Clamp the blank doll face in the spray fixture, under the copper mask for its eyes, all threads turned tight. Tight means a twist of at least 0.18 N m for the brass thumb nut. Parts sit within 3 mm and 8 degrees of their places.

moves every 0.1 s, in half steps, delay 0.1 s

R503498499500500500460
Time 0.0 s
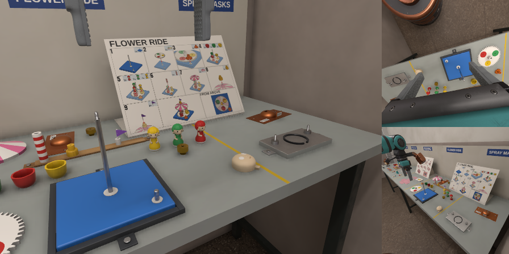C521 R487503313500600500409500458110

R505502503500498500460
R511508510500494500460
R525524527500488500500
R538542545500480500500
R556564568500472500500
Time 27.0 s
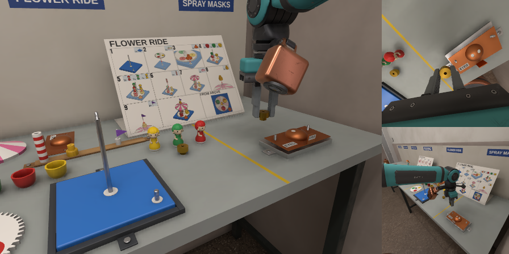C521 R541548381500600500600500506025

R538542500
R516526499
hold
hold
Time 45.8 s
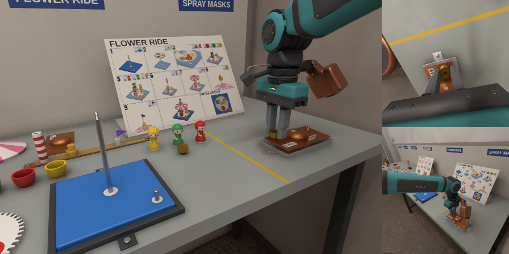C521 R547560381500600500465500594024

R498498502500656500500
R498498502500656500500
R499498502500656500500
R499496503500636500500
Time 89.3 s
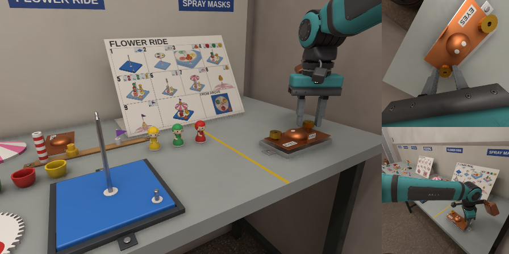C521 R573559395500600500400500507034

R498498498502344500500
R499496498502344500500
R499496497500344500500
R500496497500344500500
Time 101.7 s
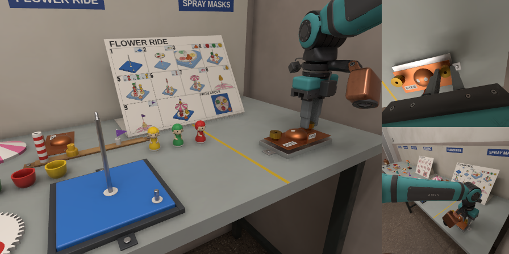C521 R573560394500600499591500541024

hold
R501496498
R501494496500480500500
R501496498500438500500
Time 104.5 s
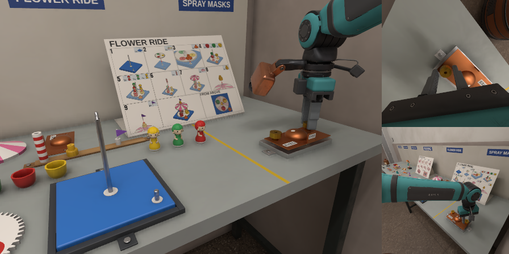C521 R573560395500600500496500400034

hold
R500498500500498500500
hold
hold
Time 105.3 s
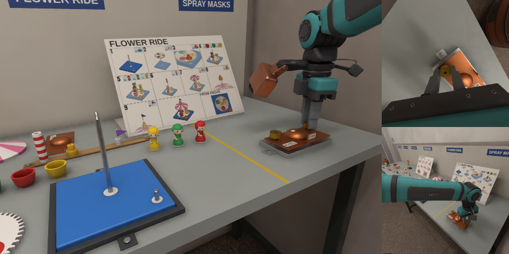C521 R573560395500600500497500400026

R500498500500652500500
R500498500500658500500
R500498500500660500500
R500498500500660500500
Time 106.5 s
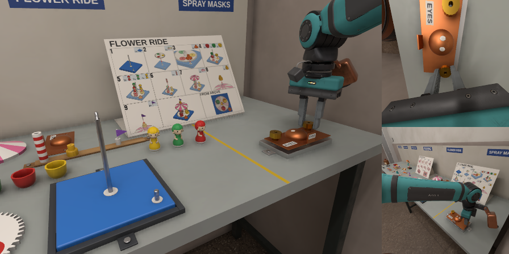C521 R573560395500600500437500577026

R498498499500640500500
R498498499500624500500
R498498500500608500500
R498498500500586500500
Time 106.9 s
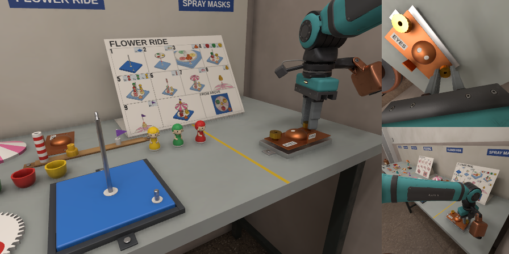C521 R573560395500600500502500600025

R498498500500566500500
R498498500500544500500
hold
hold
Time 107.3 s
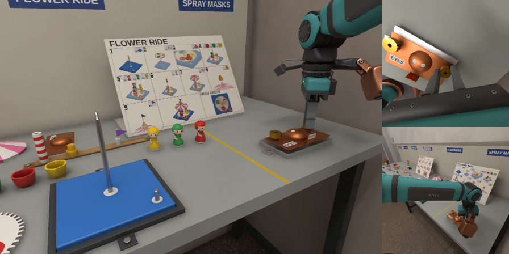C521 R573560395500600500534500594026

hold
hold
hold
R500496500502530499500
R500496500502558499500
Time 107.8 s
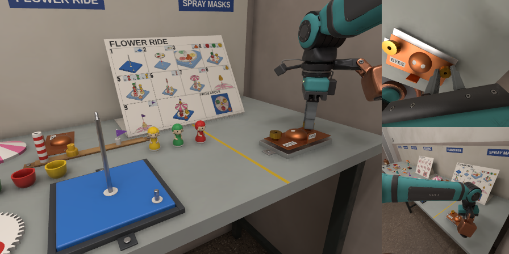C521 R573560395500600500536500593026

R500496500502586499500
R500496500500600500500
R500496500500602500500
R500498500501598502500
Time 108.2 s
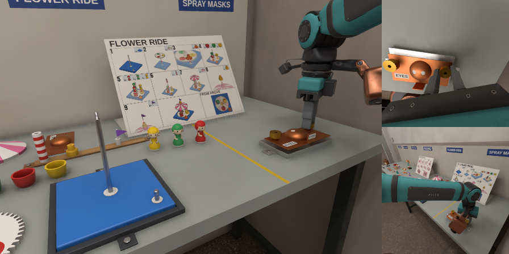C521 R573560395500600500570500571026

R500498500501582501500
R501498498502566501500
R499496497500544500500
hold
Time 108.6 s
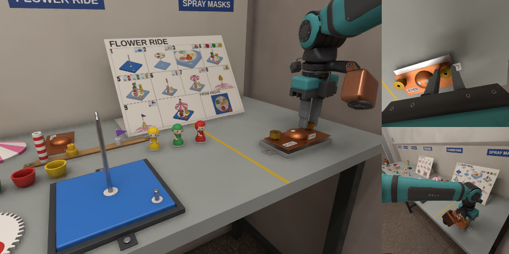C521 R573560395500600500591500541026

hold
hold
hold
hold
R501496498500502500512
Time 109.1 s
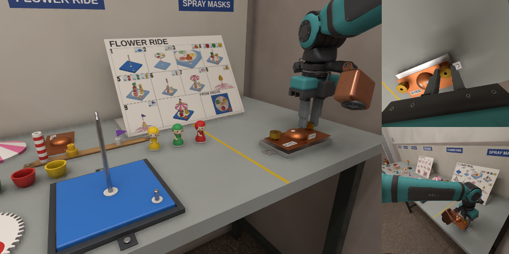C521 R573560395500600500595500532026

hold
hold
R499498497
hold
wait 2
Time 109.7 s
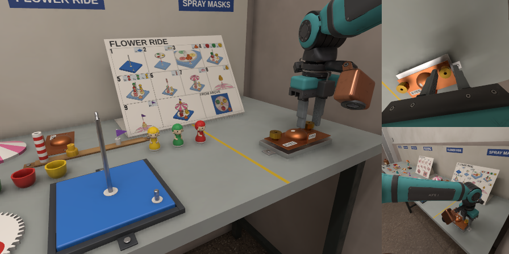C521 R573560395500600500595500531038

R499486497
R499472497
R501442498
R501416498500500500540
R501392498500500500540
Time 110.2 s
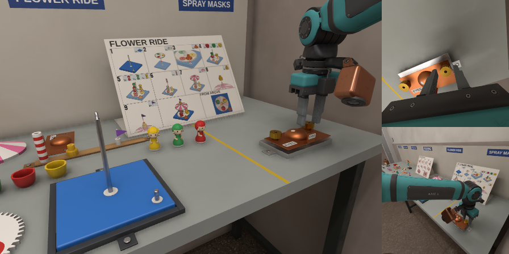C521 R573557395500600500595500531038

R499380497500500500539
R499378497
R499382497
R499404497
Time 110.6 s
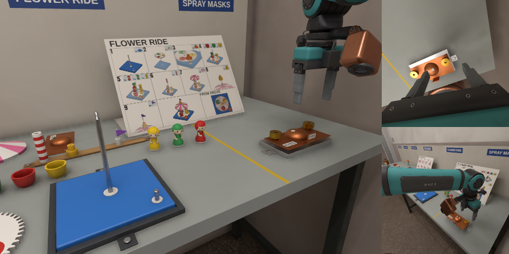C521 R573541395500600500595500531080

R499428497
R499458497
hold
hold
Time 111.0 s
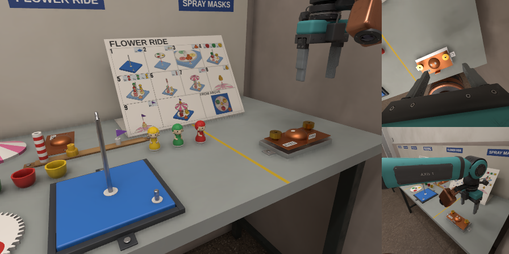C521 R573528395500600500595500531080

hold
hold
hold
hold
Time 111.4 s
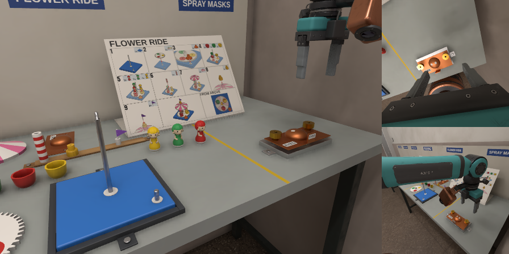C521 R573528395500600500595500531080

hold
hold
hold
hold
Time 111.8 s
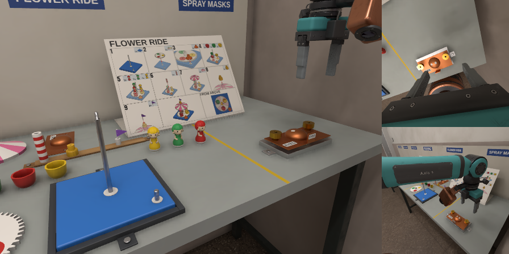C521 R573528395500600500595500531080

done
